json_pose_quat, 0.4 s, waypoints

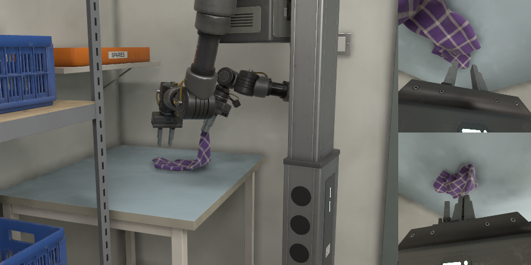R 326 -101 933, 34 24 -91, -92 30 -26, 2. L 468 -34 880, 26 -17 -95, 69 73 5, 30. Base. Camera -531 1389 1236, 50 -85 -18, -86 -51 -1
{"right": {"position": [0.326, -0.101, 0.933], "rotation": [0.214, -0.590, 0.778, -0.005], "gripper": 0.002}, "left": {"position": [0.468, -0.034, 0.880], "rotation": [0.152, 0.369, 0.916, -0.032], "gripper": 0.030}, "base": [0.000, 0.000, 0.000]}

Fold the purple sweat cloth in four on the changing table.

{"right": {"position": [0.328, -0.115, 0.921], "rotation": [0.196, -0.588, 0.785, -0.008], "gripper": 0.001}, "left": {"position": [0.460, -0.054, 0.855], "rotation": [0.149, 0.317, 0.936, -0.046]}}
